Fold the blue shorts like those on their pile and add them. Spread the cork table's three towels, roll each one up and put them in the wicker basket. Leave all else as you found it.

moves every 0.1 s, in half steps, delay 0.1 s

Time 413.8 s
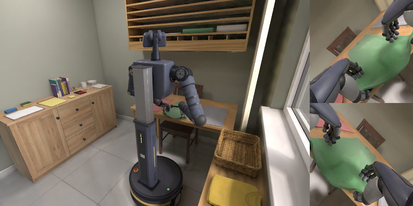C523 R566684592509598518529480594039t516519625i520576626m504569625r488570622l473574609e573635482 L527684614511598517433520429042t515486625i521428625m504431626r488431621l472429609e439630634

R498500496496500502500t499505500i500494500m500495500r500494500l500496500 L496502496494500502500t500493500i500505500m500506500r500505500l500505500
R498500496494500502500t500505500i500494500m500495500r500494500l500495500 L496502498494500502500t500493500i500505500m500506500r500505500l500505500
R500500496494500502500t500506500i500493500m500495500r500494500l500495500 L496500498496500504500t500493500i500505500m500506500r500505500l500505500
R500500496496500502500t500506500i500493500m500495500r500494500l500494500 L498500496496500504500t500493500i500506500m500506500r500505500l500505500
R500500494496500502500t500506500i500493500m500495500r500494500l500494500 L498500496496500502500t500493500i500506500m500506500r500505500l500506500
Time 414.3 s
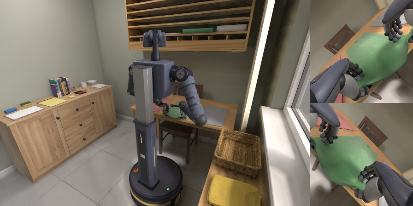C523 R566684590507599513529485595023t515526625i521567626m504561625r488561622l472567610e575635482 L526684613508599513432515428023t515477625i521436626m504441626r488439622l472438609e438629635

R500502494496500502500t500505500i500493500m500495500r500494500l500494500 L496500496496500502500t500493500i500506500m500506500r500505500l501506500
R500502496496500504500t500506500i500493500m500495500r500494500l500494500 L496502496496500502500t500493500i500506500m500506500r500505500l501506500
R498500496494500504500t500506500i500493500m500495500r500494499l500494500 L496502498494500502500t500493500i500506500m500506500r500505500l500506500
R500498496494500502500t500506500i500493500m500494500r500494499l500494500 L498500498494500502500t500493499i500506499m500506499r500505500l500506500
R500500496496500502500t500506500i500493499m500494500l500494500 L498498498496500502500t500493499i500506499r500505500
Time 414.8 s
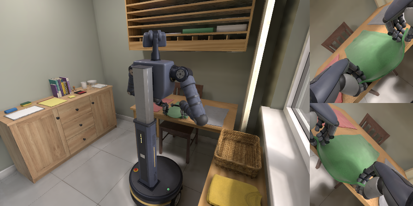C523 R565684589504600509529490595005t515535625i521556626m504553626r487551622l472557610e576634483 L525685612506599508432510427004t515466625i521445626m504450626r488447622l472447609e438629635

R500500498496500502500t500507499i500492498m500495499l501494500 L498500498496500502500t500492499i500506499r500505500e504496508
R500500500496500502500t500509499 L500500500496500502500t500496499i500506499
Rt500509497 Lt500492498i500504499
Rt501515495i498492497m501494497 Lt501485496i499506498m501505498
Rt501520493i498489496m501493497 Lt502480494i499509497m501507497
